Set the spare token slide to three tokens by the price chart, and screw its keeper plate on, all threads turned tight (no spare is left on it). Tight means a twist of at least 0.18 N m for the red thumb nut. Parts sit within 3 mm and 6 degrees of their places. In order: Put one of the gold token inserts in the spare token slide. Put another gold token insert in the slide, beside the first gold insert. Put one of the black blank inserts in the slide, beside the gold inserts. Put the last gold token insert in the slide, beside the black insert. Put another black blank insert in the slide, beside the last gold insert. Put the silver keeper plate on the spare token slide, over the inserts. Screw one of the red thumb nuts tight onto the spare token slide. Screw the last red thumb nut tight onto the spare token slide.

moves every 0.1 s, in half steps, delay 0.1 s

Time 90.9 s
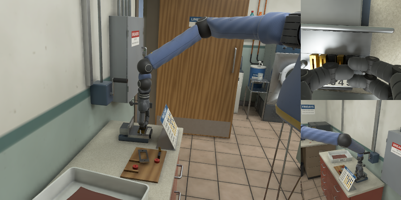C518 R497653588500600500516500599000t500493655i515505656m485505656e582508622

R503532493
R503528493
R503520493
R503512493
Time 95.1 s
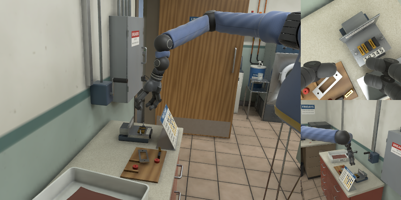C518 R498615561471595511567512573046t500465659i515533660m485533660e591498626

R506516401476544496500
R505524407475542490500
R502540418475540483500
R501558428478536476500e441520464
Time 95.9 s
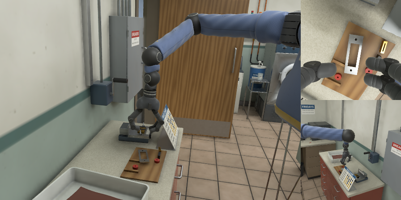C518 R499634526492600495599508514046t500465659i515533660m485533660e565504610

R503570493
R502550496
R503526498
R503506498
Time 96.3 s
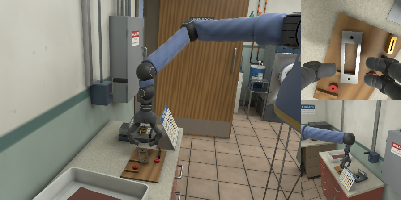C518 R499650524499600492600502510046t500465659i515533660m485533660e560513606

hold
hold
R501510497
R501524494502500499500
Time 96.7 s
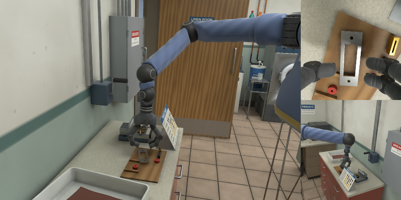C518 R500651524498600492599503510046t500465659i515533660m485533660e560513606

R500534493
R500536493
R504532495500500500500
R503524498
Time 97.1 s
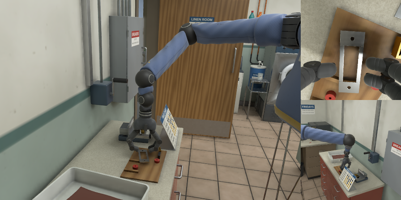C518 R499658523499600492599502510046t500465659i515533660m485533660e558517604

R502518499e494506494
R503514498500500500500e494506494
hold
hold
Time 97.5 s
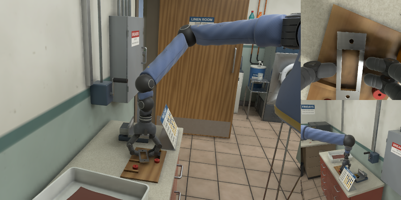C518 R500663523499600492599502510046t500465659i515533660m485533660e557519603

hold
R502498499t500504500i500495500m500495500
hold
Rt500499500i500495500m500495500
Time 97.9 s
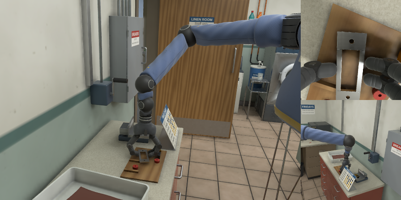C518 R500663523499600492599502510042t500466659i515531660m485531660e557519603

Rt500501500i500499500m500499500
Rt500504498i500499499m500499499
Rt500506498i500499499m500499499
Ri500498499m500498499
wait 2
R503496498
hold
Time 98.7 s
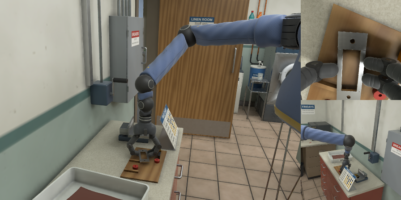C518 R499663523499600492599502510039t500468658i515530660m485530660e557519603

R502496496
R501496497
R501494497
hold
R503494498i500497499m500497499
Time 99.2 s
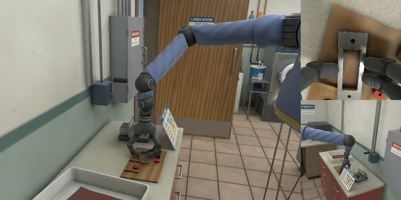C518 R499662523499600492599502510038t500469658i515530660m485530660e557519603

R503492498t500504499i500496499m500496499
R502490499
R501480497t500506498i500495498m500495498
R500464493
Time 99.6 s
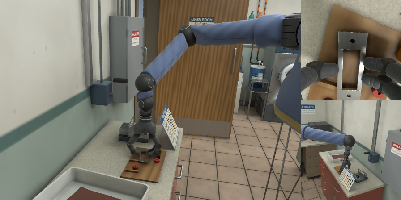C518 R500662523499600492600502510038t500469659i515529660m485529660e557519603

R496452479502504499500i500495498m500494498
R488450458503512498500
R483464440505520497500
R481482434508528497500e447502446
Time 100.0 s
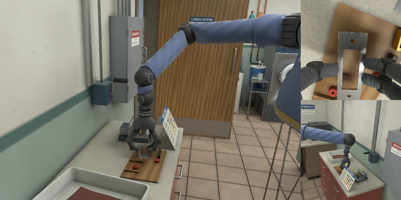C518 R498654519499600493600501506037t500469659i515529660m485529660e555515602

R480498432508530497500e440506436
R480512435509530499500
R484528446506522498500
R492536465503512501500
